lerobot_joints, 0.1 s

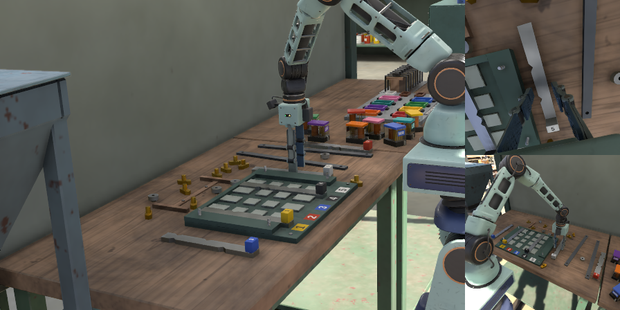R joints -6 46 -32 101 34 42 -46, 507 -156 921, 0 0 -100, 4 -100 0, 44. Torso joints 439. Base. Camera -335 1634 1539, 49 -83 -28, -87 -49 -6
{"j1.pos": -5.8, "j2.pos": 46.3, "j3.pos": -31.7, "j4.pos": 101.5, "j5.pos": 34.0, "j6.pos": 42.1, "j7.pos": -46.5, "grip.pos": 32, "t1.pos": 438.7, "forward.pos": 0.0, "left.pos": 0.0, "turn_left.pos": 0.0}

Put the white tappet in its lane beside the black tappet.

{"j1.pos": -5.3, "j2.pos": 47.3, "j3.pos": -30.8, "j4.pos": 101.7, "j5.pos": 34.6, "j6.pos": 40.7, "j7.pos": -46.9, "grip.pos": 27, "t1.pos": 438.8, "forward.pos": 0.0, "left.pos": 0.0, "turn_left.pos": 0.0}
